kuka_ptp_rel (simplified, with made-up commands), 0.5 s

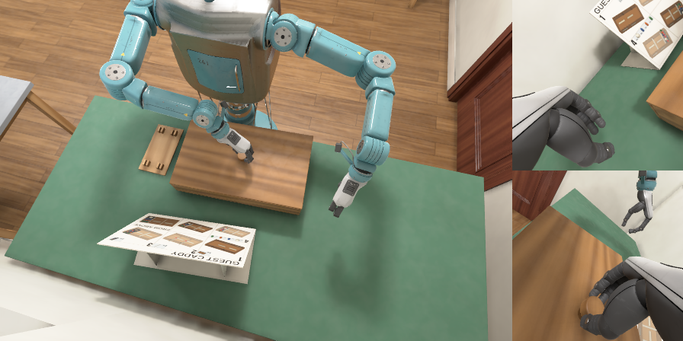R joints 97 -1 -102 93 68 -42 32, 401 178 129, 3 4 -100, 29 95 4, 26, tips 14 25 124, 21 66 126, 4 67 125. L joints 36 81 -25 86 90 -55 -12, 502 530 171, 3 -1 -100, -98 17 -3, 25, tips 15 -27 124, 21 -67 125, 4 -67 125. Torso joints 293. Base. Camera 797 388 1063, -35 -14 -93, -29 96 -4

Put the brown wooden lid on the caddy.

R: PTP_REL {A1 0.00, A2 0.06, A3 0.01, A4 0.11, A5 -0.08, A6 -0.01, A7 0.08}
R: GRIP(37.6)
R: SET_thumb({thumb_x -1.0, thumb_y -15.6, thumb_z 1.3})
R: SET_index({index_x -0.1, index_y 13.4, index_z 1.3})
R: SET_middle({middle_x -0.2, middle_y 10.2, middle_z 1.3})
L: PTP_REL {A1 -0.06, A2 0.09, A3 0.00, A4 0.12, A5 0.02, A6 0.07, A7 0.09}
L: GRIP(24.6)
